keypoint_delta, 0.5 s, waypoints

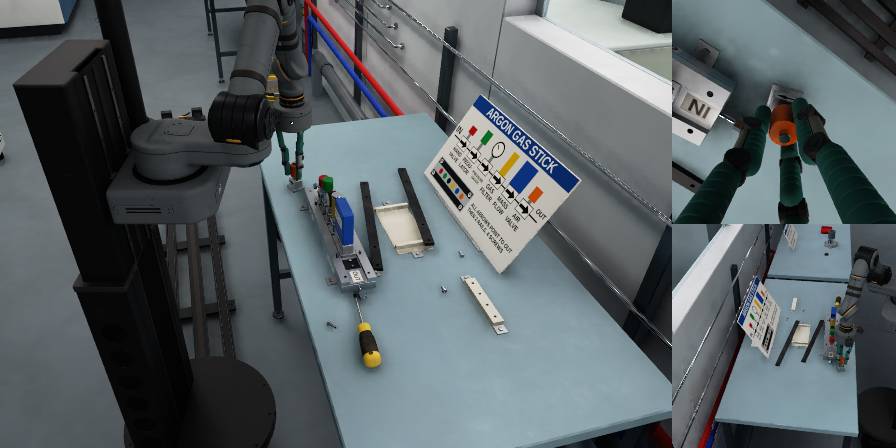R -112 787 1326, 0 100 1, -100 0 -2, 26. Base. Camera 846, 0 59 81, 100 0 0

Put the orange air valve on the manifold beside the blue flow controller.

R501466499473500498525500500 B500500500
